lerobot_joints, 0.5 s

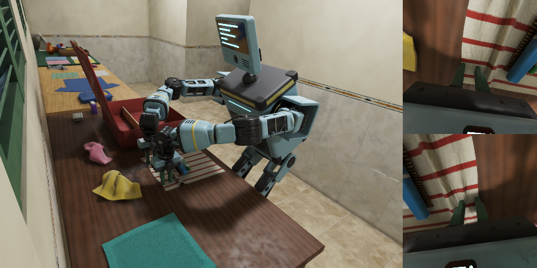R joints 126 10 -109 63 103 -77 -40, 618 -71 14, -1 0 -100, 100 1 -1, 24. L joints 128 13 -112 66 105 -75 -41, 617 98 14, -1 1 -100, -100 -1 1, 22. Torso joints 356. Base. Camera 956 843 654, -50 -74 -45, -85 53 6
{"right_j1.pos": 125.8, "right_j2.pos": 10.3, "right_j3.pos": -108.7, "right_j4.pos": 63.0, "right_j5.pos": 103.1, "right_j6.pos": -77.0, "right_j7.pos": -40.2, "right_grip.pos": 22, "left_j1.pos": 127.8, "left_j2.pos": 13.3, "left_j3.pos": -112.1, "left_j4.pos": 65.7, "left_j5.pos": 105.2, "left_j6.pos": -75.5, "left_j7.pos": -40.6, "left_grip.pos": 20, "t1.pos": 355.7, "forward.pos": 0.0, "left.pos": 0.0, "turn_left.pos": 0.0}

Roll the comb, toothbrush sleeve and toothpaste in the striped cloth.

{"right_j1.pos": 125.8, "right_j2.pos": 10.5, "right_j3.pos": -108.7, "right_j4.pos": 63.8, "right_j5.pos": 103.0, "right_j6.pos": -77.1, "right_j7.pos": -39.6, "right_grip.pos": 15, "left_j1.pos": 128.0, "left_j2.pos": 13.8, "left_j3.pos": -112.1, "left_j4.pos": 67.2, "left_j5.pos": 104.9, "left_j6.pos": -75.2, "left_j7.pos": -39.7, "left_grip.pos": 15, "t1.pos": 355.7, "forward.pos": 0.0, "left.pos": 0.0, "turn_left.pos": 0.0}
